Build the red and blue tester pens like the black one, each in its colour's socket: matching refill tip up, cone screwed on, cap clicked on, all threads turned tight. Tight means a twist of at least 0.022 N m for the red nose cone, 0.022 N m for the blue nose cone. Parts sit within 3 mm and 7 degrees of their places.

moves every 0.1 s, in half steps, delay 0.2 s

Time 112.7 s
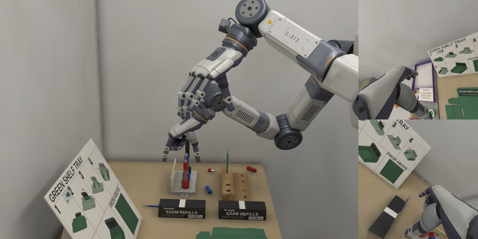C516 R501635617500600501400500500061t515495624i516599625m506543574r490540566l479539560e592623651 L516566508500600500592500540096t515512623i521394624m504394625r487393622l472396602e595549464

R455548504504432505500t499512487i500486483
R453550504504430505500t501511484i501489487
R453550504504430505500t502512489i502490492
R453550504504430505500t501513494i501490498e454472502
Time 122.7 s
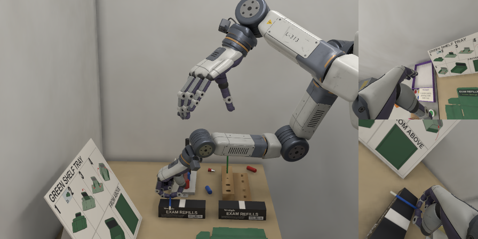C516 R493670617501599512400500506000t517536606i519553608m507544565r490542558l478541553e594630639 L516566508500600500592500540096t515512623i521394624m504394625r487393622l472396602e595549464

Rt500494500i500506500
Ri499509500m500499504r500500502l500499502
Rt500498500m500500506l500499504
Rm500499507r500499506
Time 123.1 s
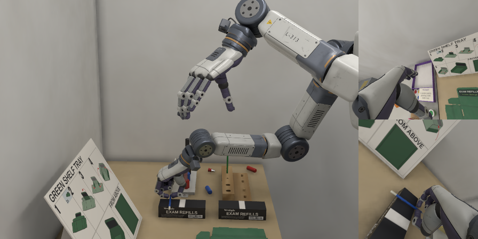C516 R493670617501599512400500506002t517533606i519556608m507544565r490542558l478541553e594630639 L516566508500600500592500540096t515512623i521394624m504394625r487393622l472396602e595549464

Ri499501500m500500505l500500503
Rr500499505
Rm500500502r500500502l501500502
Rr500500502
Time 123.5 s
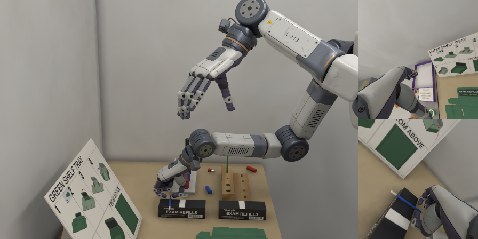C516 R493670617501599512400500506007t517532606i518563608m507543572r490541563l478540557e594630639 L516566508500600500592500540096t515512623i521394624m504394625r487393622l472396602e595549464

hold
Rl500499501
R500494500
R500488500
R500472500
R500454500l501500500
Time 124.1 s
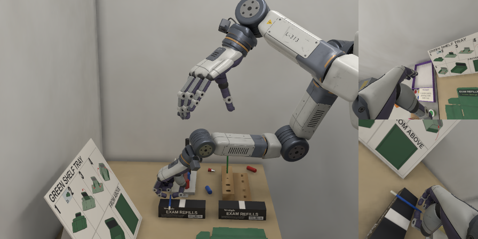C516 R493669617501599512400500506007t517531606i518563608m507543574r490540566l478539559e594630639 L516566508500600500592500540096t515512623i521394624m504394625r487393622l472396602e595549464

R500432500
R500412500
R500398500
R500392500
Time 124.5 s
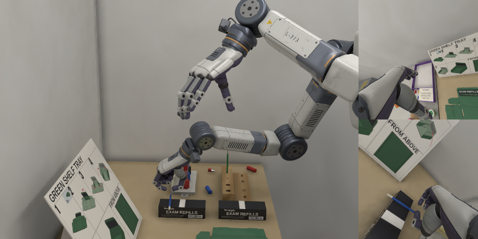C516 R493662617500599512400500506007t517531606i518563608m507543574r490540566l479539559e593629640 L516566508500600500592500540096t515512623i521394624m504394625r487393622l472396602e595549464

R500400500
R500414500
R500438500
R500460500
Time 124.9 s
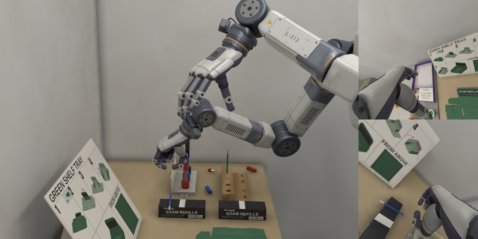C516 R493642617500599512400499506007t517531606i518563608m507543574r490540566l479539559e587626641 L516566508500600500592500540096t515512623i521394624m504394625r487393622l472396602e595549464

R500478500
R500490500
hold
hold
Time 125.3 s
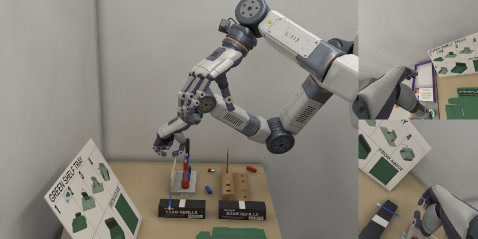C516 R493633617500599512400500506007t517531606i518563608m507543574r490540566l479539559e583624642 L516566508500600500592500540096t515512623i521394624m504394625r487393622l472396602e595549464

hold
Rt500499501i500501502
Rt501492509i498509511
Rt501478517i497525517
Rt500465515i498534512
Rt498469508i500527504
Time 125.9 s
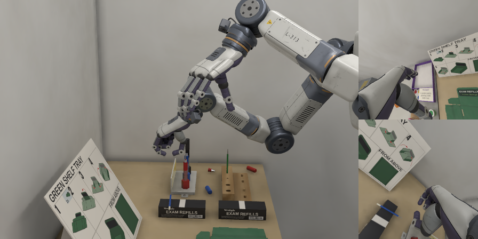C516 R493633617501599512400500506011t518529609i517566613m507543574r490540566l479539559e583623642 L516566508500600500592500540096t515512623i521394624m504394625r487393622l472396602e595549464

Rt498480500
Rt498491498i501507498
Ri500504499
hold
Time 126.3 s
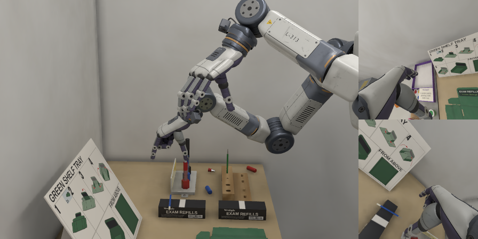C516 R493633617501599512400500506066t517492624i515602625m507543574r490540566l479539559e583623642 L516566508500600500592500540096t515512623i521394624m504394625r487393622l472396602e595549464

hold
hold
R499506504494500500500t500506501i500495501
R501514508485500501500t500512502i500490502
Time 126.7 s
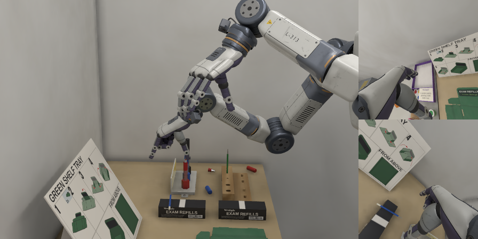C516 R493633617501599512400500506071t515488623i515606624m507543574r490540566l479539559e583623642 L516566508500600500592500540096t515512623i521394624m504394625r487393622l472396602e595549464

R502530518469500503500t500516501i500486501
R503542527456500503500t500513500i500487500
R503556537443500506500t500511500i500489500
R504562541434500506500t500514500i500488500
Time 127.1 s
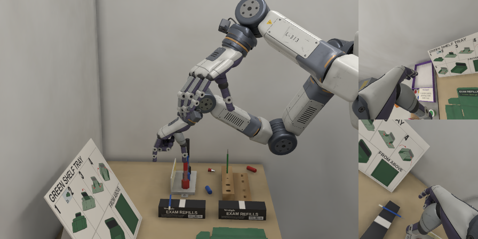C516 R493636619500600500400500506050t516502625i515592626m507543574r490540566l479539559e586625642 L516566507500600500592500540096t515512623i521394624m504394625r487393622l472396602e595549464

R504564541436500506500t500515500i500487500
R503554537444500505500i500488500
R502540525459500504500t500509500i500488500
R502526516472502504500t500508500i500489500
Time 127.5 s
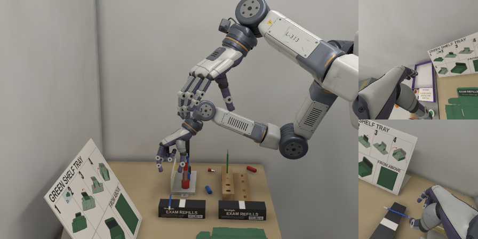C516 R493647625497592461400499506026t515519625i515577625m507543574r490540566l479539559e596629643 L516566508500600500592500540096t515512623i521394624m504394625r487393622l472396602e595549464

R500512506t500508500i500495500
R501504502494500502500t500504500i500496500
Rt500500499
Rt500504499i501493499m500500499r500500498l500500499
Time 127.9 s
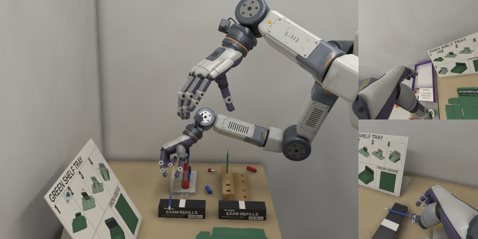C516 R493652627495584446400498507011t516528625i515566626m507543574r490540566l479539559e600630642 L516566508500600500592500540096t515512623i521394624m504394625r487393622l472396602e595549464

Rt499500500i500499500m499500500r500500499l500500501
Rt500504500i500496499m500500499l500500499
Rt499500500i499502500m500500501r500500501l500500501
R500500500
Rt500499500
hold
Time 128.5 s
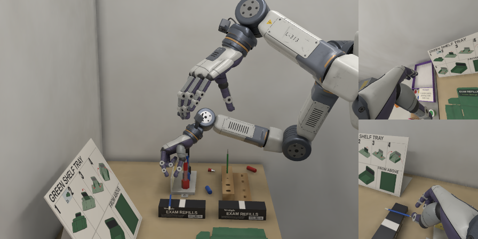C516 R494652627494584446400498507006t515531624i516561625m506543574r490540566l478539559e600630642 L516566508500600500592500540096t515512623i521394624m504394625r487393622l472396602e595549464

hold
R499506496
R499514490500498500500
R500526481
R499534475500496500500
R499542468502496499500
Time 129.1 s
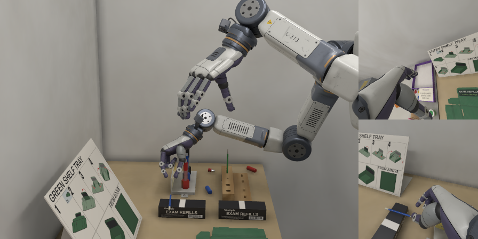C516 R493653626495584446400498506008t515530624i515563625m506543575r490540566l478539560e600630642 L516566508500600500592500540096t515512623i521394624m504394625r487393622l472396602e595549464

R499546467500494500500
R500546470
R500542481
R500532489
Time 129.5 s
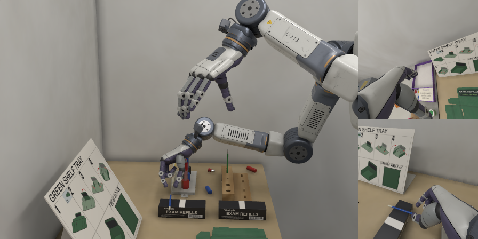C516 R493660621496584446400498504008t515530624i515563625m506543575r490540566l478539560e600632639 L516566508500600500592500540096t515512623i521394624m504394625r487393622l472396602e595549464

R501522496
R500512500
hold
hold
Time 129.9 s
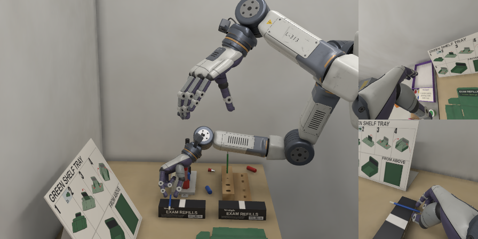C516 R493666618497584445400498503008t515530624i515563625m506543575r490540566l478539560e600632637 L516566508500600500592500540096t515512623i521394624m504394625r487393622l472396602e595549464

Rt500504500i500496500
R500500500
Rt500504500i501496500
Rt500504500i501495500
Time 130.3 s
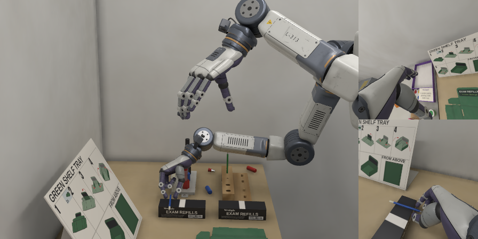C516 R493667618497584445400498503005t515532624i515561625m506543575r490540566l478539560e600632637 L516566508500600500592500540096t515512623i521394624m504394625r487393622l472396602e595549464

hold
Rt500503500i500495500
Rt500504500i500495500
Rt500501500i500499500
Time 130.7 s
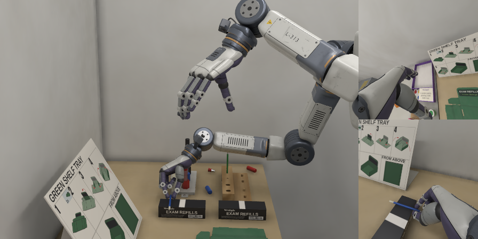C516 R493667618497584445400498503000t515536624i516556626m506543575r490540566l478539560e600632637 L516566508500600500592500540096t515512623i521394624m504394625r487393622l472396602e595549464

Rt500504499i501496498m500500498r500500499l501500499
Rt500504498i501495497m500500497r500500497l501500497
Rt500506498i501493498m500500497
Ri501494499m500500497r500500497l500500497
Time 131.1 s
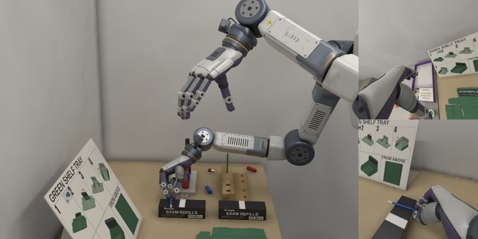C516 R493667618497584445400498503000t515537624i516555625m506543573r490540566l479539559e600632637 L516566508500600500592500540096t515512623i521394624m504394625r487393622l472396602e595549464

Rm500500497r500500497
Rt501505499m500500497l500501498
Rm500500497r500501498
hold
